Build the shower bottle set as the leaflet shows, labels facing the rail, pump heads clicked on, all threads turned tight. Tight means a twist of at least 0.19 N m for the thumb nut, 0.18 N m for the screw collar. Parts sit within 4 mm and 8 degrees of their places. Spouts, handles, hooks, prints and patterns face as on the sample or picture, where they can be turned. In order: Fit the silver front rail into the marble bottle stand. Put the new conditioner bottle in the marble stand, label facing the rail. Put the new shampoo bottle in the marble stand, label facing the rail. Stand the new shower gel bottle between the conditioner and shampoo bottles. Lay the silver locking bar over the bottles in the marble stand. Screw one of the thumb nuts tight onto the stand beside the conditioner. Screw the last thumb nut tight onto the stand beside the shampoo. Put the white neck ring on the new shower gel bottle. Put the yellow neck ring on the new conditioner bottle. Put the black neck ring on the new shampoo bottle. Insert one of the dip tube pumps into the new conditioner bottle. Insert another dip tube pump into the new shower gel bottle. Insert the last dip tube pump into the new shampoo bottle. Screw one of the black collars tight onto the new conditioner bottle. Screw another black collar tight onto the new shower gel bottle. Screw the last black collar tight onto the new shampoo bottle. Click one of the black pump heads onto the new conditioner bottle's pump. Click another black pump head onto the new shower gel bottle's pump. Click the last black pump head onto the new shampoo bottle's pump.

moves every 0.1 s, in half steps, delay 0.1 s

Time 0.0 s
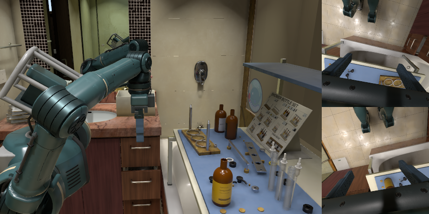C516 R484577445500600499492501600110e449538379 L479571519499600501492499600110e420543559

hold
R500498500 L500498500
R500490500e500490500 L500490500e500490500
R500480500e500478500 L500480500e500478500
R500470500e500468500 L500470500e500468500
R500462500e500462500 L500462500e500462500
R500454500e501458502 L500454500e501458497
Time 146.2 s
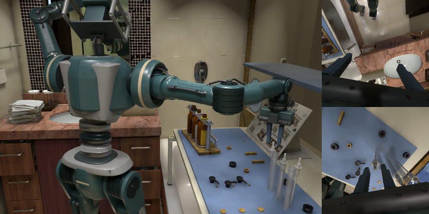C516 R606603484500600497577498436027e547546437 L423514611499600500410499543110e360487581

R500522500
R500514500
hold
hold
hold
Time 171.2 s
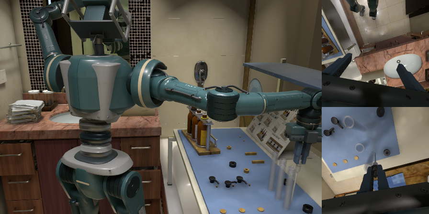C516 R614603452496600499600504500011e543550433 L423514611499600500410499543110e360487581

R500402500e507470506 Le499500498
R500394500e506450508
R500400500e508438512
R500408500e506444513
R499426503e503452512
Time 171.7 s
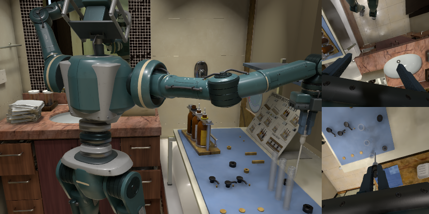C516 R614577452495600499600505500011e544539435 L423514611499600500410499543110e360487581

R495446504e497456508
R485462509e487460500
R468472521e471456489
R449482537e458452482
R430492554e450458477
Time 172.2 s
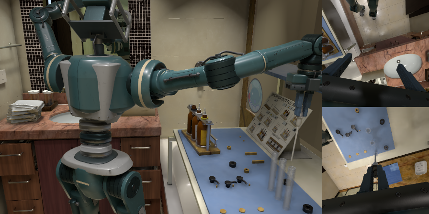C516 R609565455495600499600505500011e542527436 L424514611499600500410499543110e360487581

R425504568502500499500e457476478
R427516576e469492481
R435524583e487500491
R444530588e502504499
R455532593500500500500
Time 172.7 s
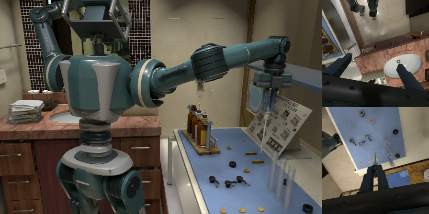C516 R590568476496600499600504500011e532521431 L423514611499600500410499543110e360487581

R464532598
R472532601
R479528602502500499500
R484526604
R489522604e572542559
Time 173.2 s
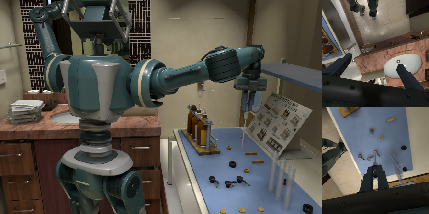C516 R582576504497600499600503500011e543523438 L423514611499600500410499543110e360487581

R491516605
R494510606502500499500
R492506607
R490502608
R488498603e543604626
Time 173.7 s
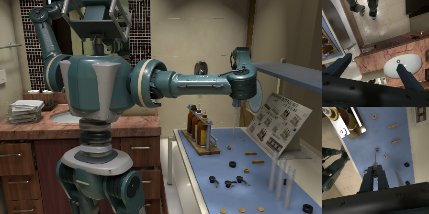C516 R581580533497600500600503500011e563540459 L423514611499600500410499543110e360487581

R484492600e526552618
R478484600e516508605
R474478600501500497500e509486600
R469476600501500497500e502472596
R465474600e496466592
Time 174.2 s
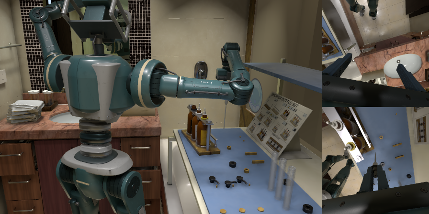C516 R576576562498600499600502500011e571553490 L423514611499600500410499543110e360487581

R460472595e488460589 Le499500498
R455468593e482450585
R452466591e476442577
R446466589e468438579
R443466586501500497500e460438571
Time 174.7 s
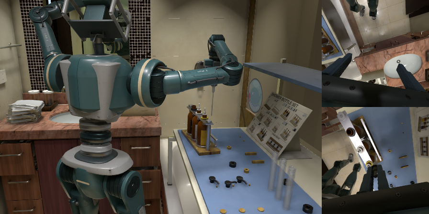C516 R565567588499600499600501500011e568540515 L423514611499600500410499543110e360486581

R439464583e452438573
R439468577e447440566
R443474566e448454559
R454484552
R466496536
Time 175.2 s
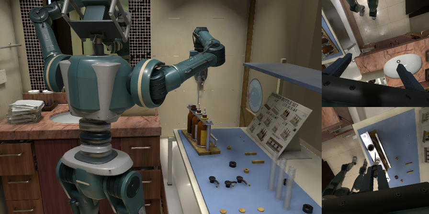C516 R549559609500600499600500500011e556524535 L423514611499600500410499543110e360487581

R481504520
R493504508
hold
R500500500
hold
R500502500
R500508500
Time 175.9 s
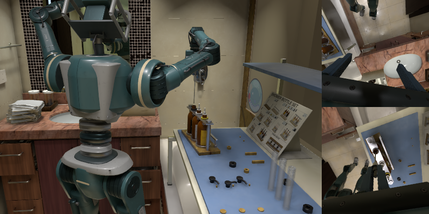C516 R545559613500600499600500500011e552524540 L423514611499600500410499543110e360487581

R502518499499500498500
R502530499
R500546500
R500568500
R500584500
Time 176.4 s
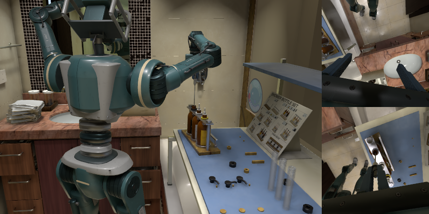C516 R545566613501600499600499500011e553527540 L423514611499600500410499543110e360487581

R502588499
R500590500
R500588500
R499580498
R500564500
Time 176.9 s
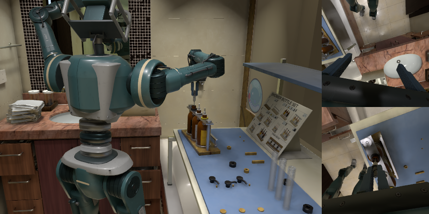C516 R545590613501600499600499500011e557538538 L423514611499600500410499543110e360487581

R500544500
R500528500
R500514500
hold
hold
